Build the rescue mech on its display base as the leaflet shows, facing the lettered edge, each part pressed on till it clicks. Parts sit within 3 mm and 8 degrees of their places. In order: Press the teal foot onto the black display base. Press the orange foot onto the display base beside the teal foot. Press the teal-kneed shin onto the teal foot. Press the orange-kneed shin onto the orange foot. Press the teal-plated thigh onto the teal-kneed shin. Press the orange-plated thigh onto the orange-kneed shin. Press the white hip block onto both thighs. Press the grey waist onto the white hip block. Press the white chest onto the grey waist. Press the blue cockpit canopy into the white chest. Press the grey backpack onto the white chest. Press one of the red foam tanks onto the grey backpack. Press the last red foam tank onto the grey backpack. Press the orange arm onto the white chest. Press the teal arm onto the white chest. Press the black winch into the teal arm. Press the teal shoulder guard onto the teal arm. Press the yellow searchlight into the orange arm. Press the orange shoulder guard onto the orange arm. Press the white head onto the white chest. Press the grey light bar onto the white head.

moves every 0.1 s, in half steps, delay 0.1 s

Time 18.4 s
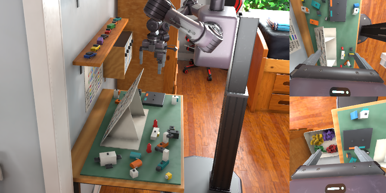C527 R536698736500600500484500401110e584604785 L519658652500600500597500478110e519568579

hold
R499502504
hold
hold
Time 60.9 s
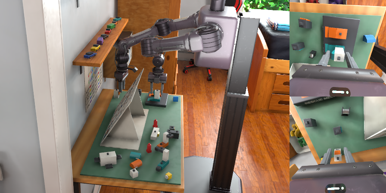C527 R475724710500600500474500403039e537628739 L530721699500600500599500485051e516626632

L503452494e489460498
L507456474e482456481
L511466448e477452466
L515474417e471456439
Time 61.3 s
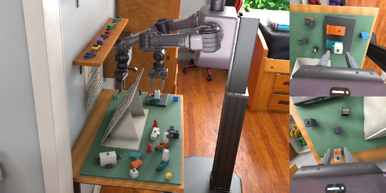C527 R475724710500600500474500403039e537628739 L530713697500600500599500485051e513618630

L517480391e470468414
L515488382
L511494383
L508496402
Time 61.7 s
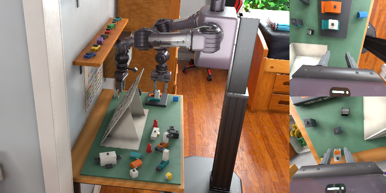C527 R475724709500600500474500403039e537628739 L534709672500600500599500485051e507611613

L504496423
L501498448
L501498469
hold
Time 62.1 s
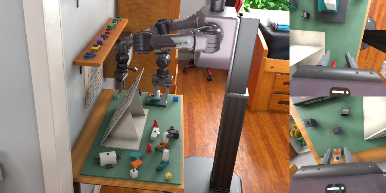C527 R475724709500600500474500403039e537628739 L534708657500600500599500485051e506610597

L503500497
hold
hold
hold
hold
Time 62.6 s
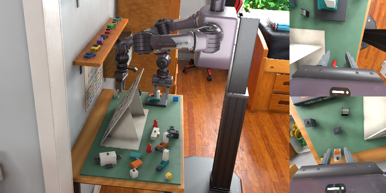C527 R475724709500600500474500403039e537628739 L534708656500600500599500485051e506610595

R497500503
R489502506
R479510508
R472518510 L501498499
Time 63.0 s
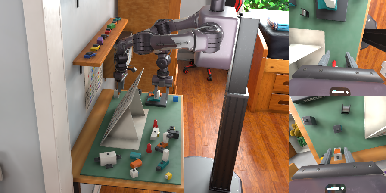C527 R473725710500600500474500403039e537628738 L534708656500600500599500485051e506610595

R474524508
R479524505501500501494
R489518503
R497510503
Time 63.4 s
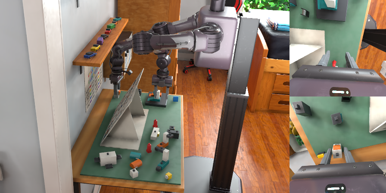C527 R467731712500600500474500403039e534630725 L534708656500600500599500485051e506610595

hold
R506498500500500500494
hold
R506496500500500500494
